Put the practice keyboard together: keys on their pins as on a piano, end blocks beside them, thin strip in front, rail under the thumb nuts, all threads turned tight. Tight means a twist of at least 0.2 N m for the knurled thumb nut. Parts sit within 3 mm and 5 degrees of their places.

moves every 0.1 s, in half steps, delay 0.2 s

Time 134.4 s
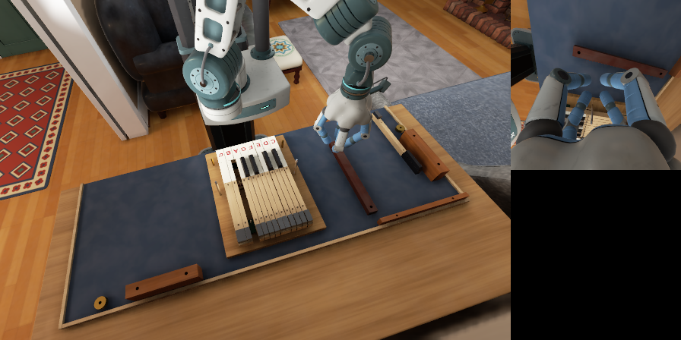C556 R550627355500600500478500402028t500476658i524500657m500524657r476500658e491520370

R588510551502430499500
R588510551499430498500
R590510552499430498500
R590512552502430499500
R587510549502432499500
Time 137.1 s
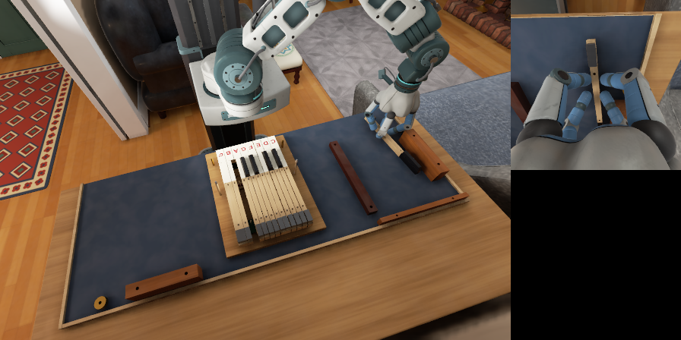C556 R591647381500600500587500450028t500476658i524500657m500524657r476500658e534539380

hold
Rt500505500i495500500m500495500r505500500
hold
Rt500501500i495500500m500499500r505500500
Ri495500500m500501500r505500500
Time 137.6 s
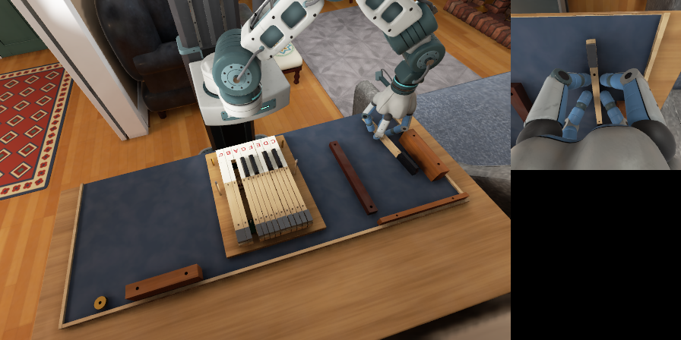C556 R590648381500600500587500450026t500478658i522500658m500523658r478500658e533538380

Ri499500500r505500500
Rt500506498i494500497m500492497r506500497
Rt500514494i483500491m500481491r516500491
Rt500520490i472500483m500471484r526500483
Rt500519489i470500481m500471482r528500481
Rt500518490m500472483r527500482
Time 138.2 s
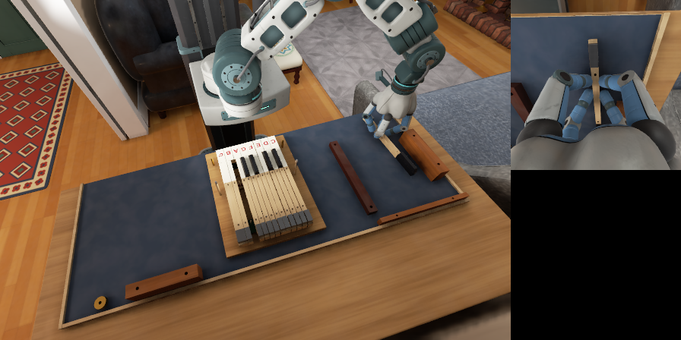C556 R590648381500600501587500450020t500481657i519500657m500520657r482500657e533538380

Ri472500482
Rt500517491
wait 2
R500484500
R499468498498502501500
R488450492499512498500
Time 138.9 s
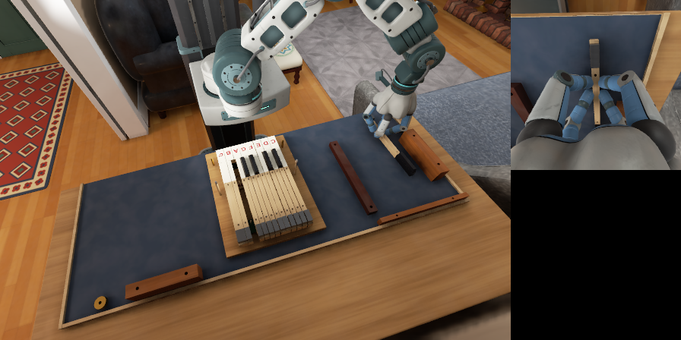C556 R590648381500600501587500450017t500482656i517500657m500519657r484500656e533538380

R470444481500526500500
R446448465500544500500
R428460453500560500500
R419468445500570500500
R414468442501574502500
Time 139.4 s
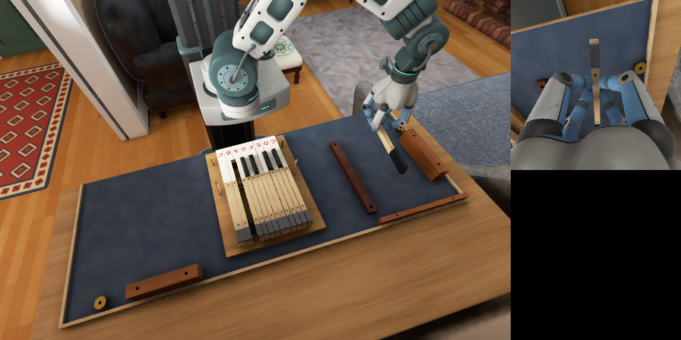C556 R582635376500600500573500431017t500482656i517500657m500519657r484500656e524531378

R414466442500574503500e417476476
R414466442500574503500
R412466441500576500500
R414470442500576500500
R414476442501576502500
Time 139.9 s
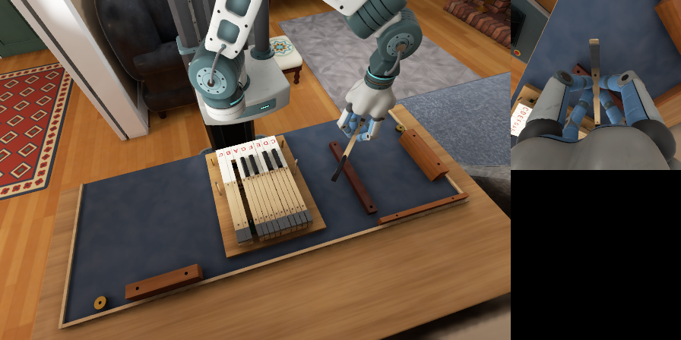C556 R560627361500600500514500401017t500482656i517500657m500519657r484500656e502524372

R412486441501576502500
R412494441500576503500
R412498441498576501500
R412500441498576501500
R411500439500576500500
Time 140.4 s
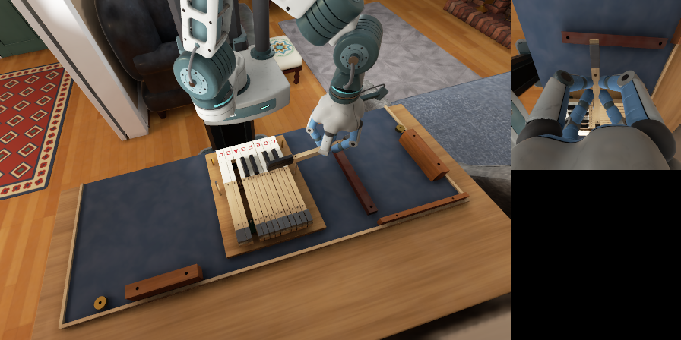C556 R537622345500600500448500415017t500482656i517500657m500519657r484500656e483519369

R411500439500576500500
R412500441500576500500r526500484
R412502441500576503500
R412500441500576503500
R412500441500576500500
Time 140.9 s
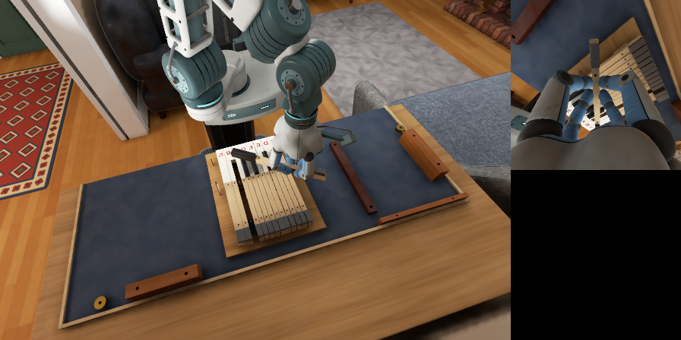C556 R514623330501600500405501468017t500482656i517500657m500519657r484500656e469518369

R414500442500576500500
R420504447498568501500e474506485
R433510455498558501500
R449526468500544500500
R468540478500528500500
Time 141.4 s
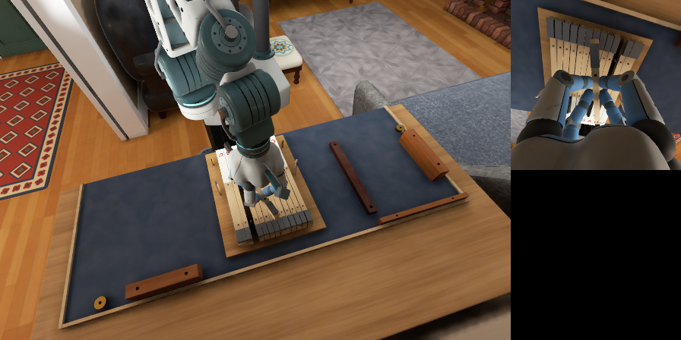C556 R492624315500600500405500532017t500482656i517500657m500519657r484500657e462518367

R485540489500512503500
R495528497498504501500
R500514500
hold
hold
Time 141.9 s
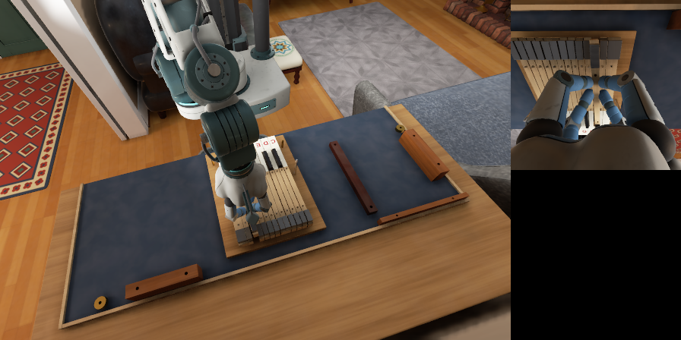C556 R486632311500600500413500549017t500482656i517500657m500519657r484500657e462520361

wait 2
R501500502500502500500
R503502500500506500500
R502506499501506502500
R500508500
R500508500
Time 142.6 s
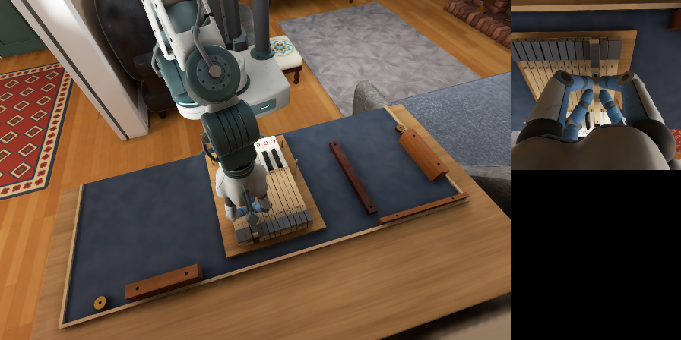C556 R487632311500600500414500550017t500482656i517500657m500519657r484500657e462520360

R500508500
R500510500
R500510500
R500508500
R500508500
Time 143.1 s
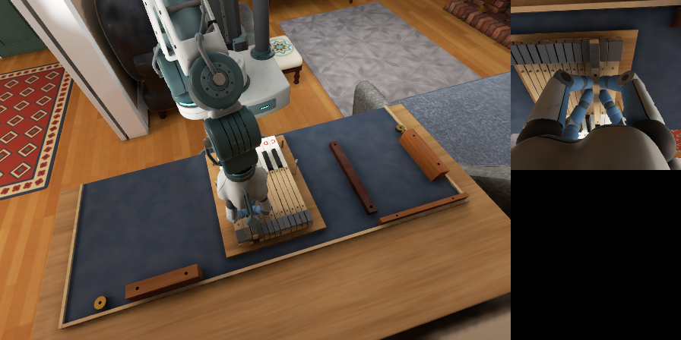C556 R487634311500600500414500552017t500482656i517500657m500519657r484500657e463521359

R500508500
hold
hold
hold
R500500500t500509496i485500492m500485492r513500493
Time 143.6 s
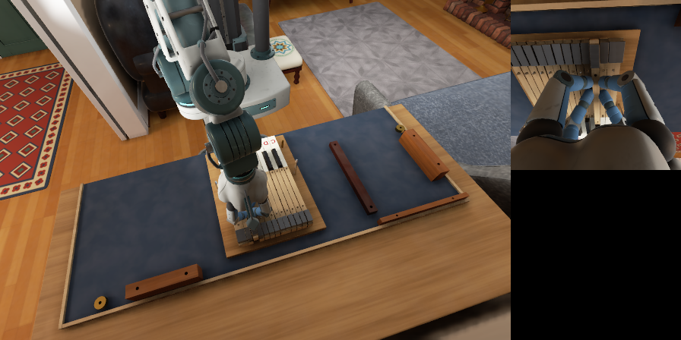C556 R487636311500600500414499552017t500482656i517500657m500519657r484500657e464521357

Rt500499500i499500500m500501500r499500500
Rt500498500i502500500m500502500r498500500
R500500500t500496500i504500500m500504500r496500500
Rt500494500i507500500m500505500r493500500
Rt500493500i507500500m500506500r492500500
R500500500t500496501m500504500r494500500
Ri502500500m500501500r498500500
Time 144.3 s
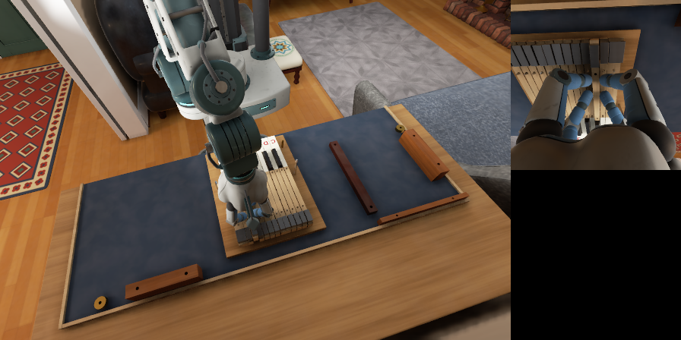C556 R487637311500600500414499552029t500476657i523500657m500524657r477500657e464521357

hold
R500488500
R500472500
R493452495499494498500
R484440487500486500500t500495500i505500500m500505501r495500501
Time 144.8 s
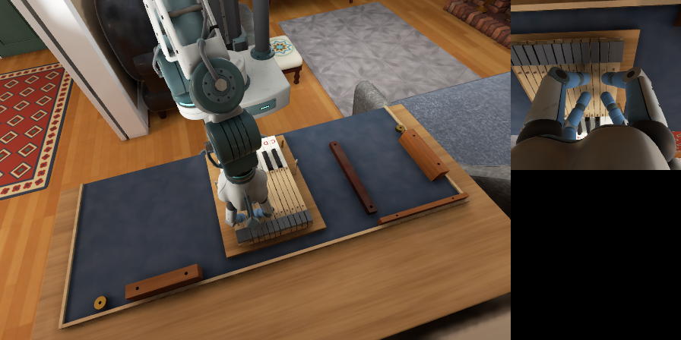C556 R487635311500600500414499552034t500473658i527500657m500526657r474500657e464521358

R467452473500470500500t500489500i511500500m500511501r489500501
R451474458500452500500m500511500r489500500
R436492444500438500500
R428500438501430502500
R424502436501426502500m500501500r499500500
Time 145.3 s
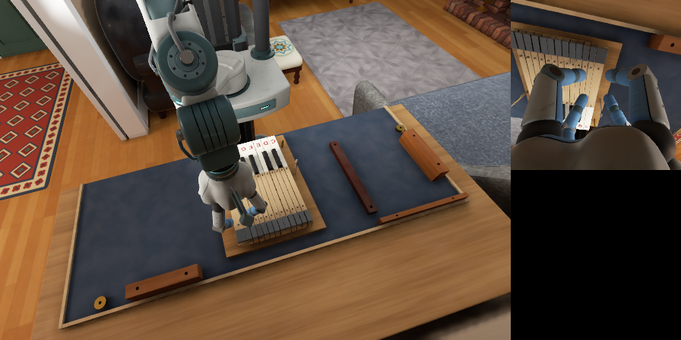C556 R479624304500600500404500527053t500464658i536500658m500536658r464500658e458520362

R424502433500424500500
R423502434499426498500
R424502436500426500500
R426502435498426501500
R427502436498426501500e465536459
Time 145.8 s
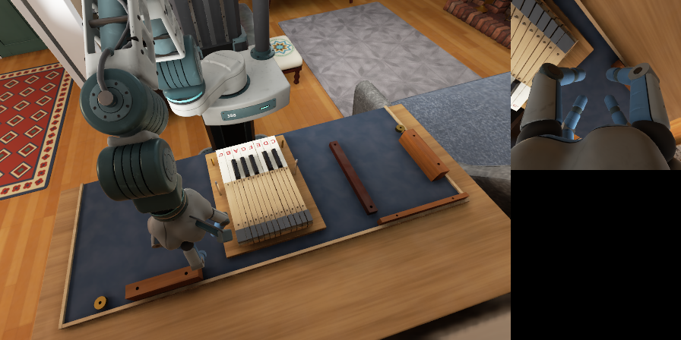C556 R459625287500600501407501463056t500463658i538500658m500538657r462500657e451525351

R432504442498432501500
R440510451499442498500
R460526463499458498500
R475540477498474501500
R488540489498486501500
